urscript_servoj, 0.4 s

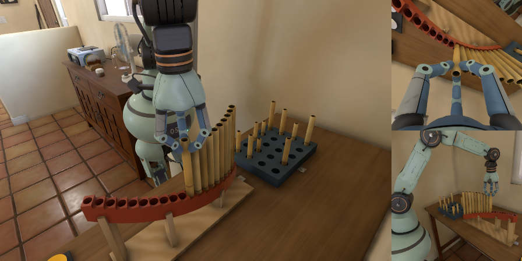R joints 26 24 86 4 64 -119, 477 -232 271, 1 0 -100, -1 100 0, 11, tips 0 -14 145, 11 7 145, -12 7 145. Torso joints 287. Base. Camera 780 -421 520, -69 50 -52, 62 79 -7
servoj([0.4593, 0.4126, 1.4956, 0.0670, 1.1136, -2.0704])
rq_move(235)
set_thumb([0.000, -0.014, 0.145])
set_index([0.011, 0.007, 0.145])
set_middle([-0.012, 0.007, 0.145])
set_torso([0.287])
set_base([0.000, 0.000, 0.0000])

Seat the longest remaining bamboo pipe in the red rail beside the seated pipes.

servoj([0.4564, 0.4262, 1.5398, 0.0682, 1.0477, -2.0716])
rq_move(255)
set_thumb([0.000, -0.001, 0.138])
set_index([-0.008, -0.001, 0.134])
set_middle([0.008, -0.005, 0.131])
